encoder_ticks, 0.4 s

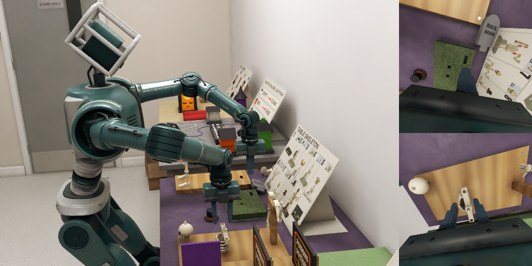R joints 101 55 -124 114 -94 65 -32, 399 -254 98, 0 0 -100, 100 0 0, 36. L joints 97 10 -121 65 -70 67 -41, 556 70 119, 0 0 -100, 100 0 0, 0. Torso joints 382. Base. Camera 250 -1497 775, 7 95 -30, 99 -9 -5
3203,2673,633,3347,977,2785,1686,36,3154,2165,676,2788,1251,2811,1579,0,382,0,0,2048

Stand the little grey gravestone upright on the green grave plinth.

3203,2673,633,3347,977,2786,1686,36,3158,2184,690,2784,1247,2830,1458,40,382,0,0,2048
